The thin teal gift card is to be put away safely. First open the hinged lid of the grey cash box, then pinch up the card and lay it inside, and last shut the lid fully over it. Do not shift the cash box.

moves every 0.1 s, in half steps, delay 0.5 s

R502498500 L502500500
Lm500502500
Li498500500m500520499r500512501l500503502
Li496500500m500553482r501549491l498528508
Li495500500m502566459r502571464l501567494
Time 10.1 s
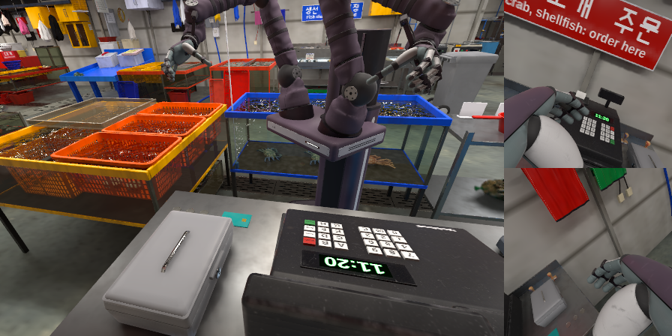C529 R446526479545550426412512454114t515476637i521609641m504609641r487610636l472611618e515469579 L580529407417547469476520595114t515524637i521391641m504391641r487390636l472389618e566471505

Li496500500m503550444r504561438l505576460
Lr503530450l507547439
Lr501506471l504513453
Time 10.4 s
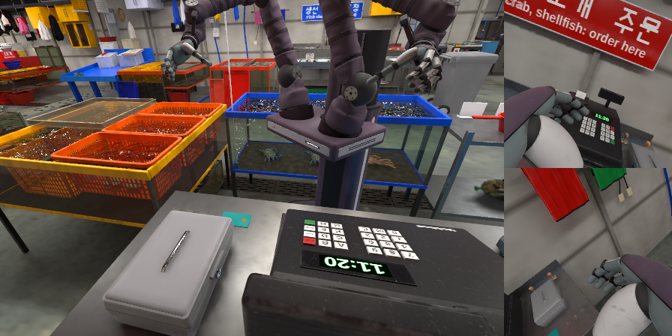C529 R446526479545550426412512454114t515476637i521609641m504609641r487610636l472611618e515469579 L580529407417547469476520595114t515524637i521391641m504392640r487390636l472389618e566471505

Lm500501494r500499490l502498483
Lt500499500i500501500r500499495l501498494
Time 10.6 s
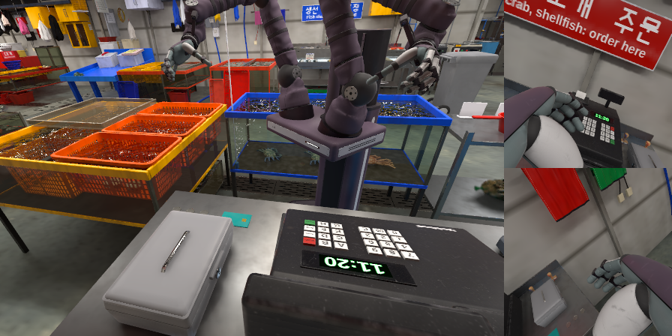C529 R446526478545550426412512454114t515476637i521609641m504609641r487610636l472611618e515469579 L580529407417547469476520595099t515524637i518391641m504430632r488423633l471406625e566471505

L500514492507506496500t500496501i500505501r500500497l501499497
L495540479518514489500t500486504i500515502m500500497r500500497l500500496
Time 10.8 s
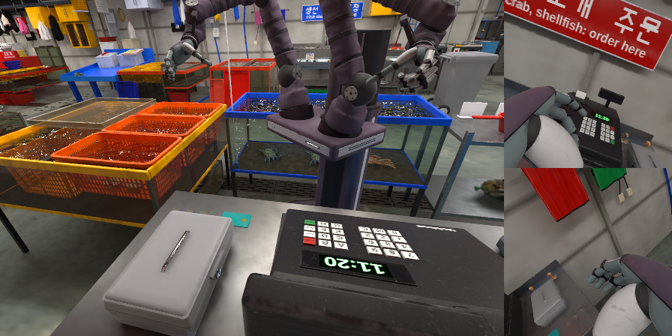C529 R446526478545550426412512454114t515476637i521609641m504609641r487610636l472611618e515469579 L580529407417547469476520595083t515525637i516391641m506463592r490467588l475467598e566471505

L489566464527520485500t500494502i500505500m500499500r500501500l500500499
L484586454532524481500t500498501i500498499m500500501r500500501e559466407
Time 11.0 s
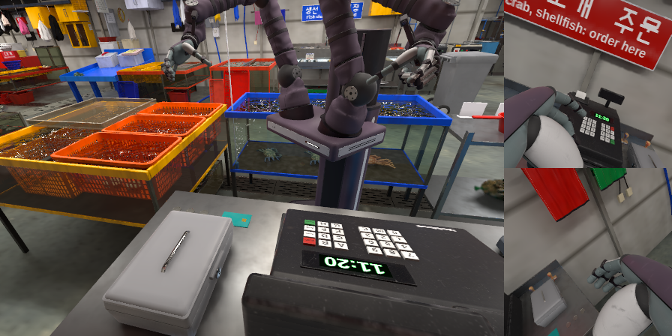C529 R446526478545550426412512454114t515476637i521609641m504609641r487610636l472611618e515469579 L580529407417547469476520595082t515525637i515391641m507465582r491468574l477469566e566471505

L476598453530526480500t500494502i500503500m499500500r501500500l500500499e566470396
L465606451524530480500t500498500i500503500m500500501r500499500l500500501e571476389
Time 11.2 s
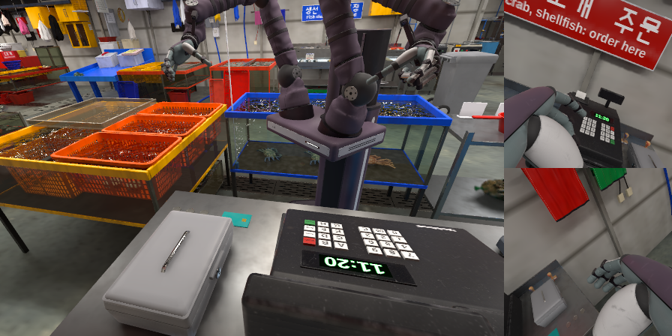C529 R446526479545550426412512454114t515476637i521609641m504609641r487610636l472611618e515469579 L580529407417547470476520595081t515525637i515391641m507465580r491468571l478468564e566471505

L447606454515530480500e573484397
L429602458511532479500t500501498i500503499r500500501l500500501e566494405
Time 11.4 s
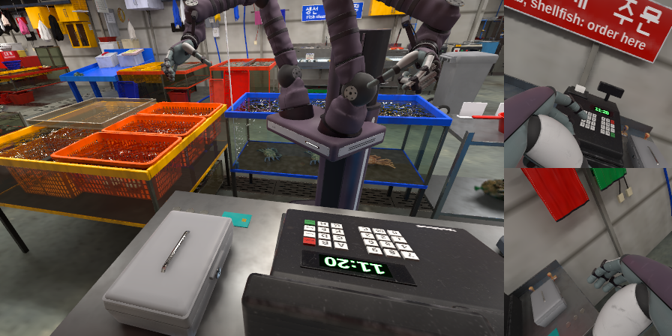C529 R446526479545550426412512454114t515476637i521609641m504609641r487610636l472611618e515469579 L579534405418552477482515597069t515517640i515400642m507465579r491468569l478469562e568469502

L411592467507532478500t500499499e555500418
L395584475500532475500t500496500i500504500
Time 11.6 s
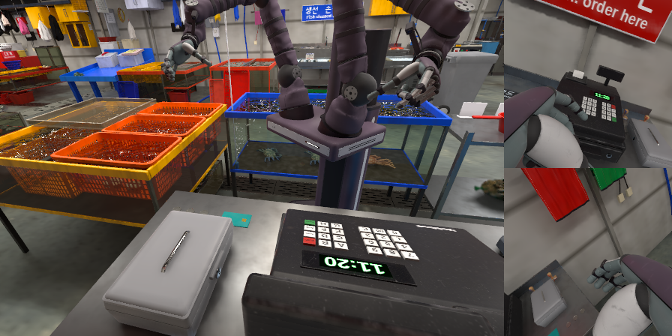C529 R446526478545550426412512454114t515476637i521609641m504609641r487610636l472611618e515469579 L578542402419558489490506599071t515517640i515397641m507465580r491468570l478468562e574466495

L384572482492532475500t500496500i500505500
L378562490487532474500t500495500i500506500
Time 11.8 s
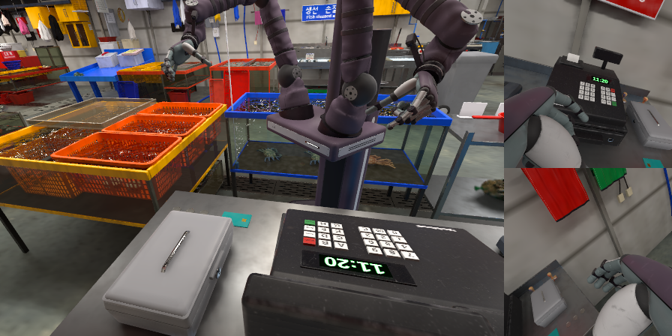C529 R446526478545550426412512454114t515476637i521609641m504609641r487610636l472611618e515469579 L575552398422563500500499600064t515512641i515402641m506465580r491468569l478468562e580463485

L375548497481532474500t500491499i500509498
L375540503477530473500t500494501i500506500m500500498r500500499l500500499
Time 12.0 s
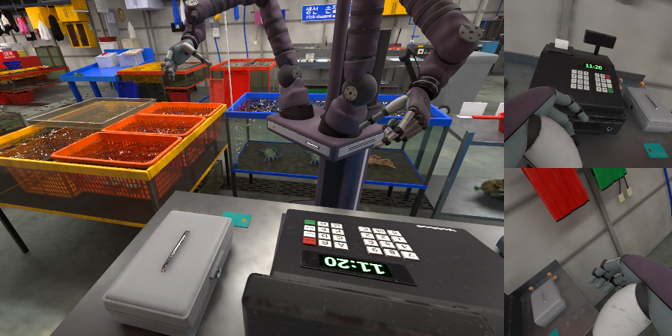C529 R446526478545550426412512454114t515476637i521609641m504609641r487610636l472611618e515469579 L568561395427567510509495599064t515513640i515403641m507465580r491468570l478468563e587463476

L379528504470526472500t500485501i500515499m500500496r500500496l500500497
L385518502466522473500t500498499i500505494m500501500r499500500l499500500
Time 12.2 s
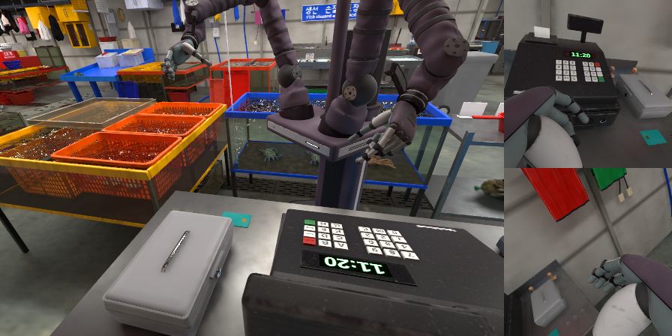C529 R446526478545550426412512454114t515476637i521609641m504609641r487610636l472611618e515469579 L559569393433572518519494598061t515511640i515405641m507465580r492468570l478468563e592463468

L414506501470516481500t500499497m500500501r500500501l500500501
L453500502t500501492m500500502
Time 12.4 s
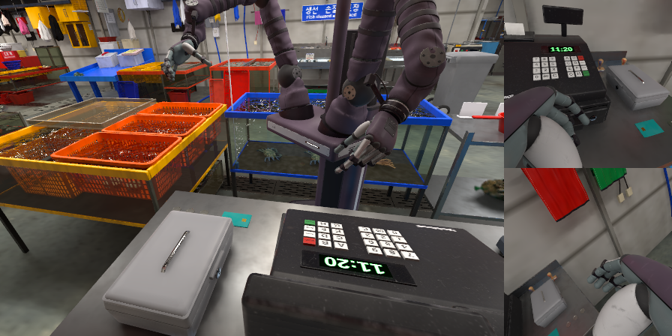C529 R446526478545550426412512454114t515476637i521609641m504609641r487610636l472611618e515469579 L549575392441578522529495596055t515508640i515410641m507465580r492468570l478468563e596464463

Lt500491499i500506500m500500499r500500499l500500499
R503498503 Lt500500498i500500499m500500501r500500501l500499500
